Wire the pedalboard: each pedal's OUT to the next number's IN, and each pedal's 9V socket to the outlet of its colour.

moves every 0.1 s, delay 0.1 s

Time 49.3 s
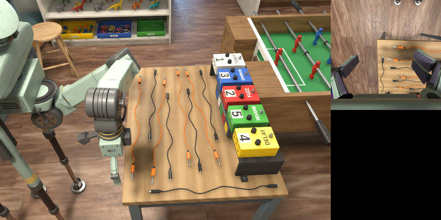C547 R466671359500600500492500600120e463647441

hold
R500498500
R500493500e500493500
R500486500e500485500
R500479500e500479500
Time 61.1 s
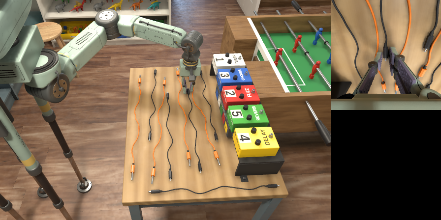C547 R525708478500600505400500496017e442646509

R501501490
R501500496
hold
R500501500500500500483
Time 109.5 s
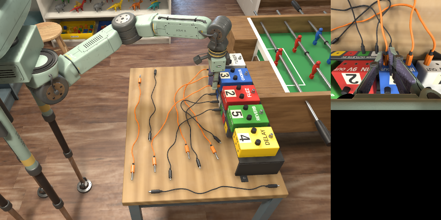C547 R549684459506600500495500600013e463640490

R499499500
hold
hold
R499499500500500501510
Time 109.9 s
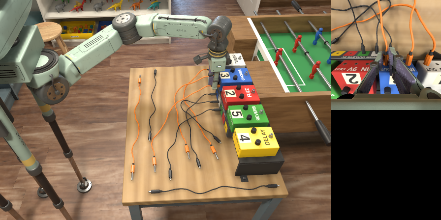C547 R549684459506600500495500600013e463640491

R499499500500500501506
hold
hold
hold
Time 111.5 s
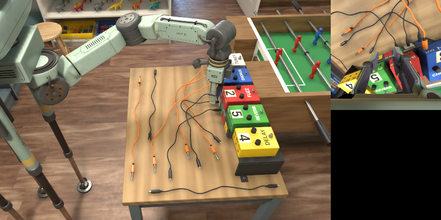C547 R544673422504600498553500585036e471635477

R498503443499533500500e518502469
R498513451500532500500
R499530461500531500500
R500543475499531500500
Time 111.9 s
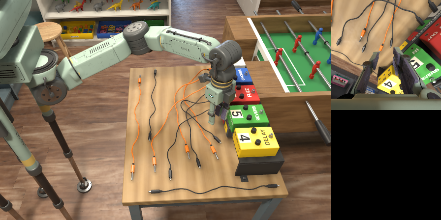C547 R543679403503600496583500556036e478639466

R501550489499530500500e505528502
R501546498499522499500e502523506
R501537501500511499500
R501522501
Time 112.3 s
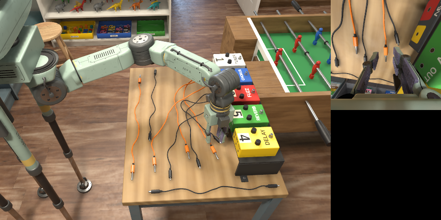C547 R544698401502600495596500527036e479650467

R500510500
hold
hold
R499510500500497500487
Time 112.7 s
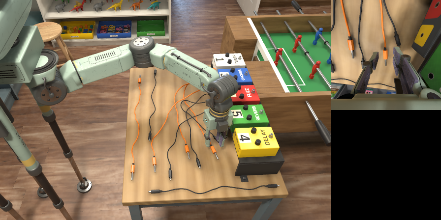C547 R544701401502600495596500526036e479651467

R498520500500496500500
R499519500
R500511500500499500500
R500505500
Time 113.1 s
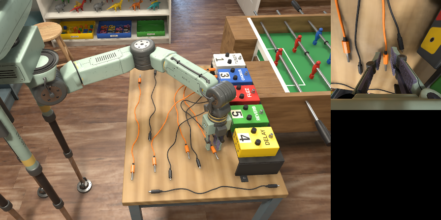C547 R544708401502600495595500530023e479655468

hold
hold
R500500500500500500477
hold
hold
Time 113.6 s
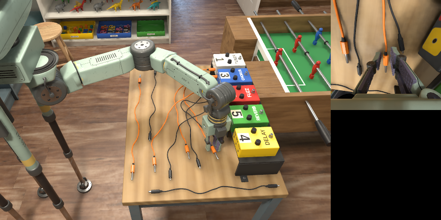C547 R543708401502600495595500530017e479655468

hold
hold
hold
hold
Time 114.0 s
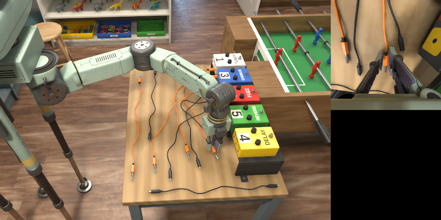C547 R543708401502600495595500530013e479655468

hold
R498481500500497500500e499487500
R495461500500492500500e498478500
R494449500500482500500e496472500
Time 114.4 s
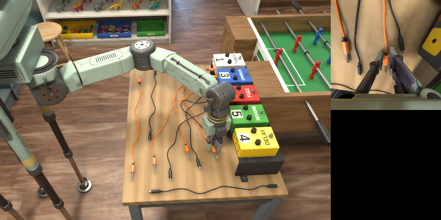C547 R543700401502600495593499536013e479651468

R494450501500473501500e496472498
R495450506500469501500e494470499
R494453513500468500500
R495464527500468500500
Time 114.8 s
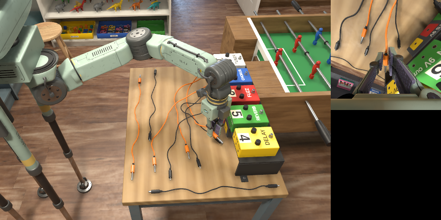C547 R540681402504600496574500567013e476638469

R496478541500468501500
R497491549500468501500e481492529
R498498552500468500500e479492530
R499500552500468500500
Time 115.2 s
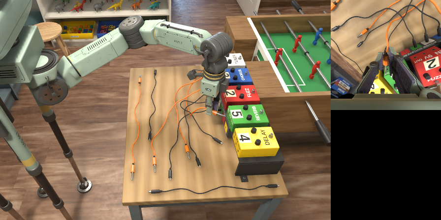C547 R539673423505600498528500596013e468634481

R499502551500470501500
R500510550500479501500e482504524
R501518545500489500500e486508521
R503524528501496500500e491510514
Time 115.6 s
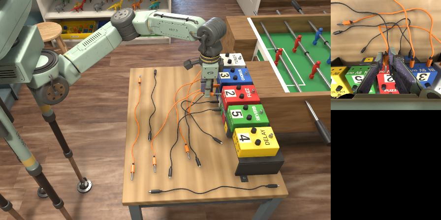C547 R538677445505600499496501600012e460636491

R505524509501499500500
R503516500
R501505499
hold
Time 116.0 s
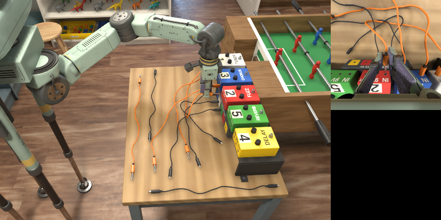C547 R540684447505600500495500600012e460639492

hold
R504500501
R508501502
R510501501
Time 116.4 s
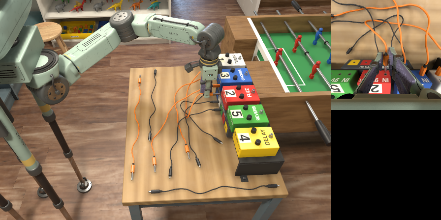C547 R541684447505600500495500600012e461639491

R510500500
R512500501
R515500501
R516500501
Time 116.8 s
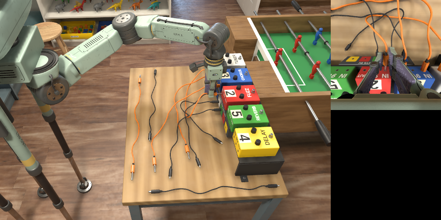C547 R545684447504600500495500600013e465640488

R516500502500500497500
R517500502500500495500
R517500502500500494500
R515500502501500494500
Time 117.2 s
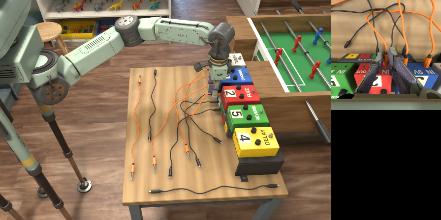C547 R549684447504600499495501600013e467641486

hold
hold
R504499501500500498500
R500499500500500500500e499495500
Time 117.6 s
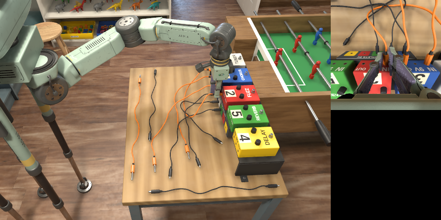C547 R550684447505600500495500600013e467641486

R499499500
hold
hold
R499499500500500500510
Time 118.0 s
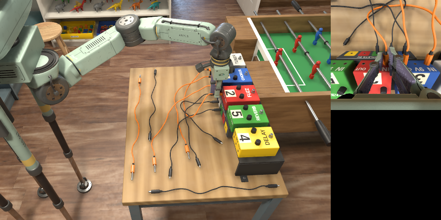C547 R550684447505600500495500600013e466640486

R499499500500500500506
hold
hold
R497492498
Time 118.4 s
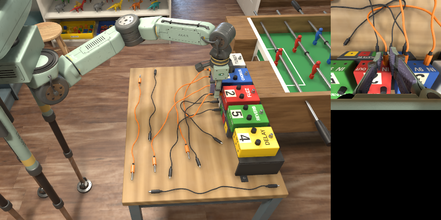C547 R549684447505600500495500600019e466640486

R492476494
R487470482500504500517
R484479465500512500500e502488492
R484491454501520500500e505492489
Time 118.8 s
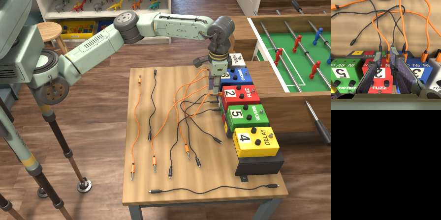C547 R545675442505600499500501600020e466635484

R485497450500526500500e509499487
R486499451500529500500e511502485
R486500451500530501500e511502483
R486500451500530501500e512503481
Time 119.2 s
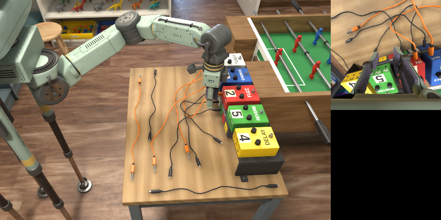C547 R538673418505600498543500590036e470634478

R485500450499531500500e513503479
R486503453499530500500e513503478
R486507453500530500500
R489518460500530500500
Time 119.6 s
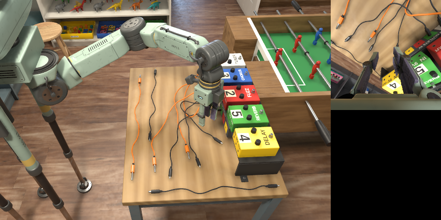C547 R533674400504600496575500566036e476636468

R492533471500530500500
R496543485499528500500e507525498
R498547494499527500500e504527504
R499542499499521500500e503523504
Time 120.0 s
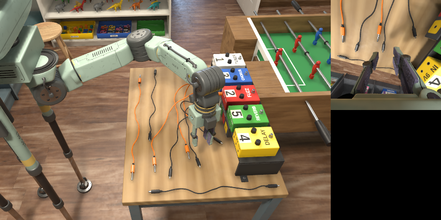C547 R530691389501600495597500524036e479646466

R500533500500510500500
R500520500
hold
R500502501
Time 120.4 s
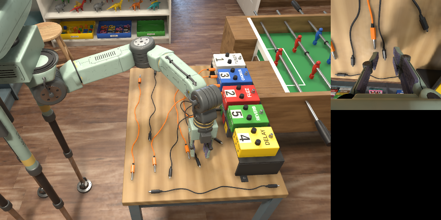C547 R530701388501600495599500515036e480652466

hold
R500500500
R499503499500497500485
R497508498500493500500
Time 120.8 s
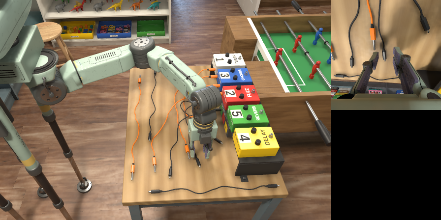C547 R530701389501600495599500516035e480652467

R496513498500492500500
R497514499
R499512500
R500509500
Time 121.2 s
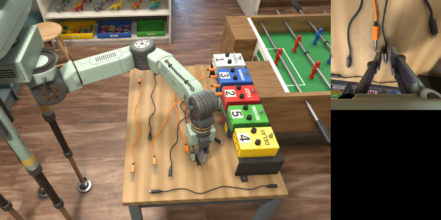C547 R528706388501600495597500523021e480655467

R500506500
hold
hold
R500500500500500500479
